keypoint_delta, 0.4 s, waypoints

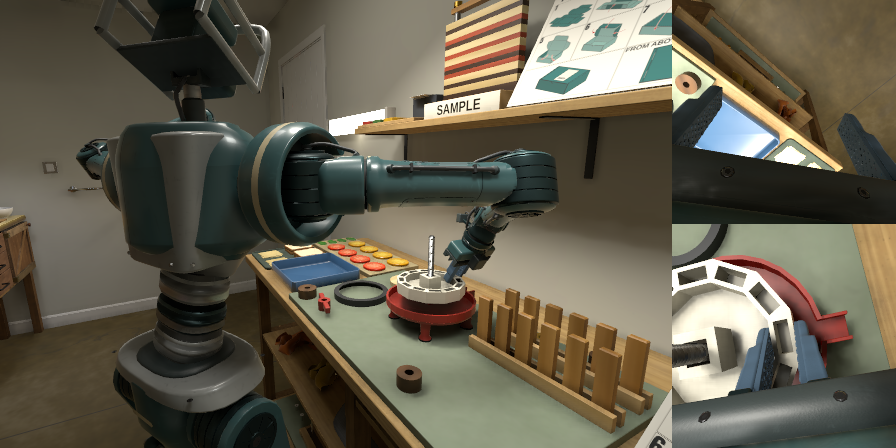R 301 329 885, -23 85 48, 91 1 41, 21. L -380 108 1062, 0 100 0, -82 0 57, 110. Base. Camera 461, 0 20 98, 100 2 0

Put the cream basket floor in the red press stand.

R501513500517500508479500492 L499500500 B500500500
